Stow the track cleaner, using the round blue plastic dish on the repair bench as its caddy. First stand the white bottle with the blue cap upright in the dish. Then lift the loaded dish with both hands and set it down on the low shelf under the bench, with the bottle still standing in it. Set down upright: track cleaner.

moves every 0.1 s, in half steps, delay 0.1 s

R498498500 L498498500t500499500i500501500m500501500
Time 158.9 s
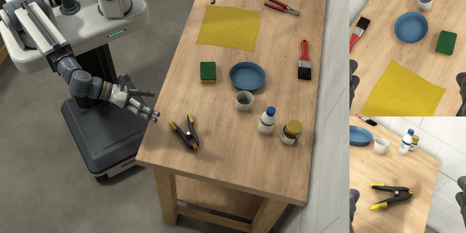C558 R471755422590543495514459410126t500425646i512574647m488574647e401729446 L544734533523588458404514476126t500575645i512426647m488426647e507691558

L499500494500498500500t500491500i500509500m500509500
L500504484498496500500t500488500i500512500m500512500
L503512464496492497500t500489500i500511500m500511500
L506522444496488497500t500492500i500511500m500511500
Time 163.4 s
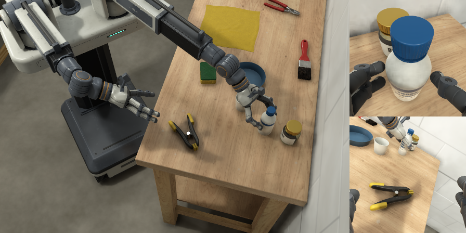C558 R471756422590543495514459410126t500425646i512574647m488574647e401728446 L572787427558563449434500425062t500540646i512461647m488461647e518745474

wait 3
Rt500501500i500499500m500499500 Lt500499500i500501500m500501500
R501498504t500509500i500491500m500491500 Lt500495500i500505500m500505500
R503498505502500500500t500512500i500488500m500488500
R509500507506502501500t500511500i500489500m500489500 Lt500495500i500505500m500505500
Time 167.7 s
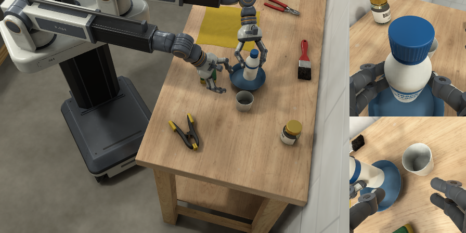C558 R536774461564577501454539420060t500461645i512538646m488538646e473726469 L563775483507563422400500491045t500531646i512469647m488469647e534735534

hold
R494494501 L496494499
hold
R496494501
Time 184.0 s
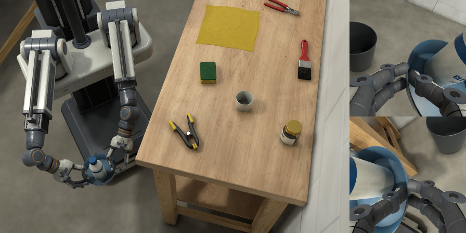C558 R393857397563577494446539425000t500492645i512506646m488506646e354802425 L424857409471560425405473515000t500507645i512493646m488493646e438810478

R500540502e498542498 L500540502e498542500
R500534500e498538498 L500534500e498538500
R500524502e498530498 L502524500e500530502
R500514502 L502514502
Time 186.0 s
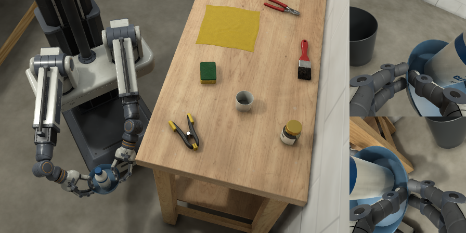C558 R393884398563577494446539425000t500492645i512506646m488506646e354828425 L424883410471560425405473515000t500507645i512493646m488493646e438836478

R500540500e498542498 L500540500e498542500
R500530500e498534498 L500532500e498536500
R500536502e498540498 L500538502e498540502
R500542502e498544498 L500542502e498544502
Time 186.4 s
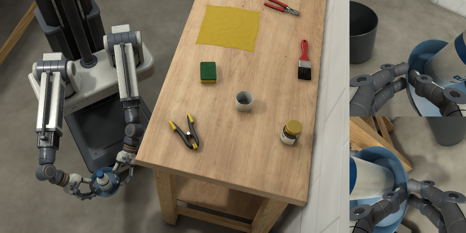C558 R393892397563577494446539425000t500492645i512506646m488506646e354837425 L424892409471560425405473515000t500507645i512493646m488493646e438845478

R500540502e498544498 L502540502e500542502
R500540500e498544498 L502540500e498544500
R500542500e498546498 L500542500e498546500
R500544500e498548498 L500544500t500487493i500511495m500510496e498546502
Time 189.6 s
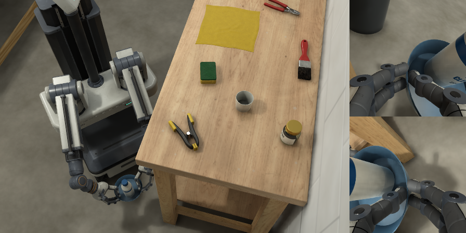C558 R413947413562578499444544430000t500492645i512506645m488506646e368888435 L444946424469564430405472516000t500507645i512494646m488493647e452894486

R591518566508498501500 L593518566510500501500
R596508564506498501500 L595508566506498501500
R598498563504498499500 L595498566
R598490563502496498500 L595492566502496498500
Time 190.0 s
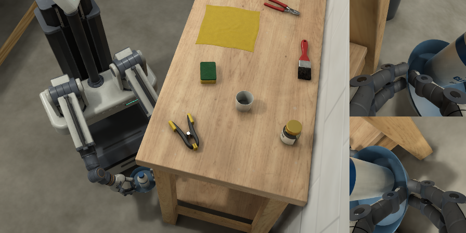C558 R431951426561579503444546432000t500492645i512506645m488506646e383891443 L463949438469567433406470514000t500507645i512494646m488493647e467896495

R596484562500494498500 L595486566502494498500
R596480562500492498500 L593482568502492500500
R594478562500490498500i500490496m500489495 L591480570500492500500
R594478562500490498500 L588480573500490498500
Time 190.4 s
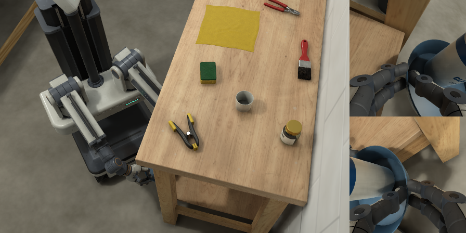C558 R451948439561579506447547430000t500492645i512506645m488506646e398890452 L482947452472568432405469509000t500507645i512494646m488493647e481894506

R592478564500488498500 L586480577502488498500
R589478568500488498500 L581480581502488500500
R587482571500486498500 L579482582500486500500
R585484571500484498500 L574486586500484500500
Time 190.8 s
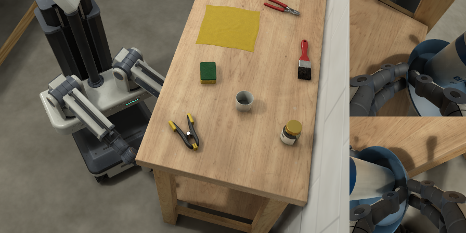C558 R470945453561579511452547425000t500492645i512506646m488506646e413887460 L499943468477568430405470502000t500507645i512494646m488493647e492891519

R582488573500482498500 L572490589500484500500
R580490576500482498500 L567492593500484500500
R577494580500482498500 L565494594502482498500
R575496580502482498500 L563496596502482498500
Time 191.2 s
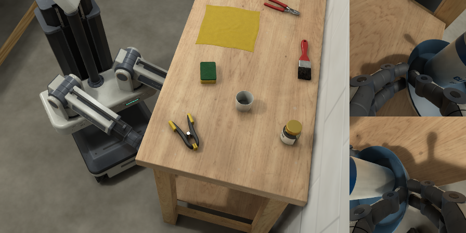C558 R486943468559579518462547420000t500492645i512506646m488506646e428886468 L514942487485567427405469491000t500507645i512494646m488493647e500890534

R575498582502480498500 L561500598500482500500
R575500582502480498500 L560504600500480500500
R575502582500480500500 L558506599502480500500
R575504582500482500500 L559506597502480500500
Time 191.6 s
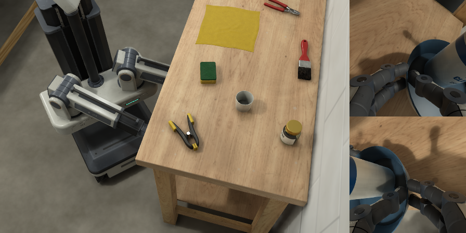C558 R502944485556578526473547416000t500492645i512506646m488506646e443887476 L527942507496567426407470478000t500507645i512494646m488493647e506891550

R575506582500482498500 L561506598500482500500
R577506584502480498500 L561506596500482500500
R579506584502480498500 L563508596502482498500
R579508584500482500500 L561510596502482498500
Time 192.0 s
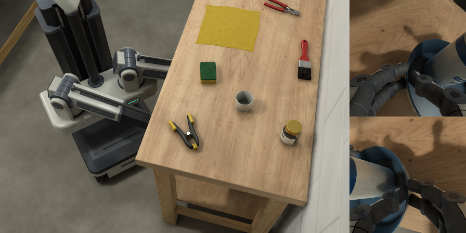C558 R517945502552578534485547413000t500492645i512506646m488506646e460889486 L539944527505567426411469466000t500507645i512493646m488493647e512893566

R575510580500484500500 L559512592500482500500
R570512575500484498500 L556514585500484500500
R560514563500486498500 L546516571502486500500
R545518551500490498500 L534518556502490498500
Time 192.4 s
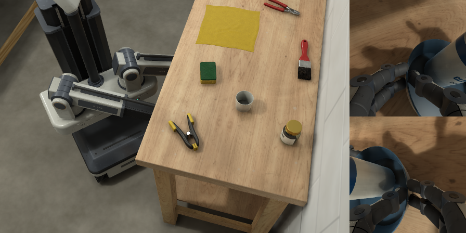C558 R532949518548578539495547412000t500492645i512506646m488506646e478892496 L551947546514567427416469456000t500507645i512494646m488493647e520896582

R528518532502494500500 L521518535502494498500
R512516518502496500500 L512518518500496500500
R503510507 L503510505
hold
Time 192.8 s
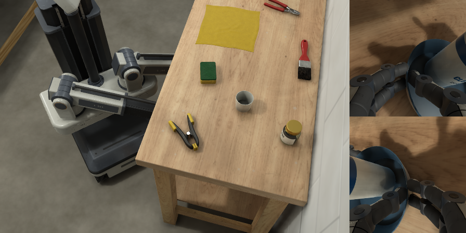C558 R537953524546579542499547412000t500492645i512506646m488506646e486896501 L555951553517568428418470452000t500507645i512494646m488493647e523899588

hold
hold
hold
hold
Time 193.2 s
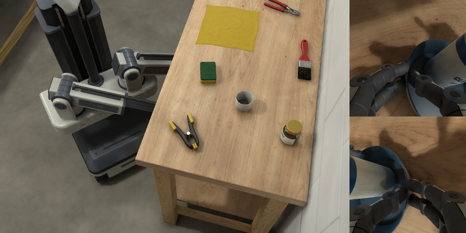C558 R537953524546578542499547412000t500492645i512506646m488506646e486896501 L555952553517568429418470452000t500507645i512494646m488493647e523900588

R498496498 L498498498
L497498495
hold
hold
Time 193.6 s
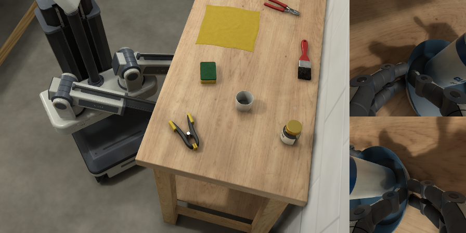C558 R537953524546578542499547412000t500492645i512506646m488506646e486896501 L555952552517568429418470451000t500507645i512493646m488493647e523900588

hold
Lm500511495
R500502502 L500502500
R500506502 L500508500
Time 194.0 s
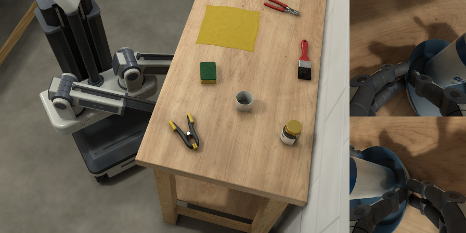C558 R537953524546578542499547412000t500492645i512506646m488506646e486896501 L555952552517568429418470452000t500507645i512493646m488493647e523900588

R500510500 L498510498
R500508500 L498508498
R500508500 L498508498
R500508502 L500508500
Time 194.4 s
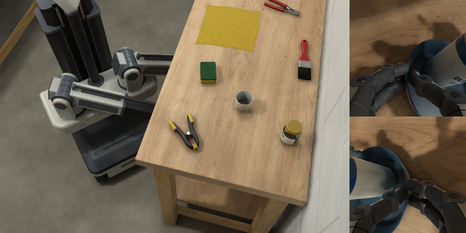C558 R537955524546578541499547412000t500492645i512506646m488506646e486898501 L555954552517568429418470452000t500507645i512493646m488493647e523902588

R500508502 L500508500
R500508502 L500508500
R500496500 L500496500
hold
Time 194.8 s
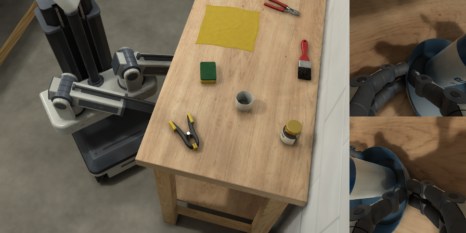C558 R537957524546578542499547412000t500492645i512505645m488506646e486900501 L555956552517568428418470452000t500507645i512494646m488493647e523904588

hold
hold
hold
hold
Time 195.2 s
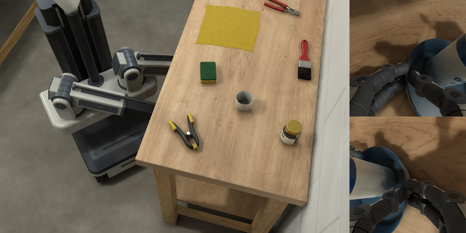C558 R537957524546578542499547412000t500492645i512506645m488506646e486899501 L555956552517568428418470452000t500507645i512494646m488493647e523903588

Rt500510495i500492496m500492496 L498496498t500490495i500509497m500509496
Rt500504499i500497499m500497499 Lt500496499i500503499m500503499
Rt500499500i500501500m500501500 Lt500501500i500499500m500499500
R500498502t500498500i500502500m500502500 Lt500502500i500498500m500498500
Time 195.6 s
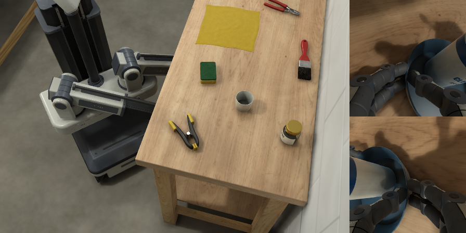C558 R537956524546578542499547412000t500491645i512506646m488507646e486899501 L555955552517568429418470451000t500507645i512493646m488492647e523903588

Rt500497500i500503500m500503500 Lt500503499i500497499m500497499
R500498500498500500500t500496500i500504500m500504500 Lt500504499i500497499m500497499
R500498500t500491500i500511500m500512500 Lt500510501i500490500m500490500
Ri500509501m500510500 Lt500509501m500492500
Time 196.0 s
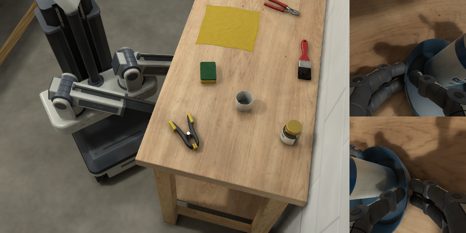C558 R537957524546579541499547412006t500487645i512510646m488510647e486899501 L555955552517568428418470452005t500511644i512489646m488488646e523903588

Rt500494500m500507500 Lt500507501i500493501
hold
Ri500502500 Lt500502500
R498492500 L500492502
R498484498i500501500 L500486502
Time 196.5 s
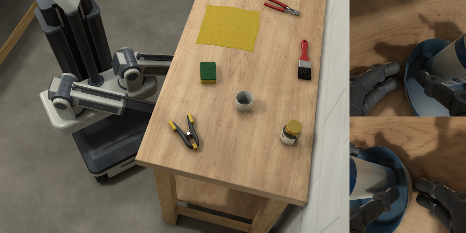C558 R537957524546579541499547412021t500480645i512518647m488519647e486899501 L555955552517568429418470452021t500520645i512481647m488481647e523903588

R497472495 L499472506
R493460493 L498460512
R482448483 L496450526
R474442470 L498446540
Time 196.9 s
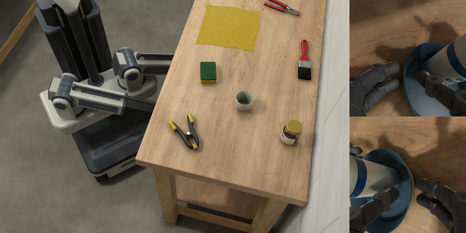C558 R537952523546579541499547412022t500480645i512519647m488519647e485895501 L555951553517568429418470452022t500520645i512481647m488481647e523899589

R464446454 L501450561
R456456443 L503460577
R454470441 L504472583
R458476441 L505480578
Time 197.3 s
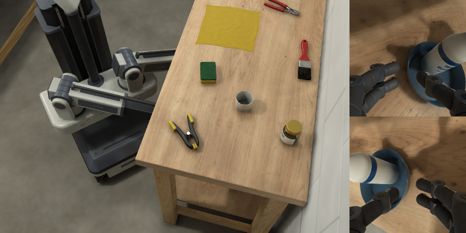C558 R530942515546579541499547412022t500480645i512519647m488519647e478886494 L555942565517568429418470452022t500520645i512481647m488481647e523892598

R465482450 L505486563
R471484463 L503486551
R481488475 L501488535
R488490484 L501490520
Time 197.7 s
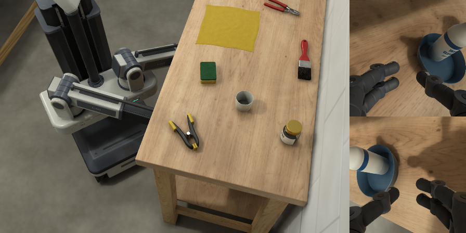C558 R523938505546579541499547412022t500480645i512519647m488519647e471883486 L555938579517568428418470452022t500520645i512481647m488481647e525889610

L499494508
hold
hold
L500498500
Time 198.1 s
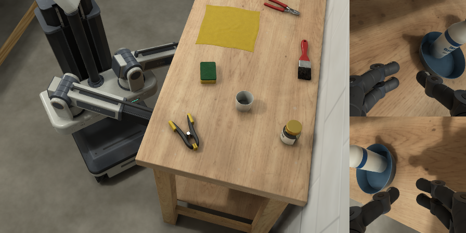C558 R521937503546579541499547412022t500480645i512519647m488519647e470882484 L555937581517568428418470452022t500520645i512481647m488481647e525889613

hold
hold
hold
hold
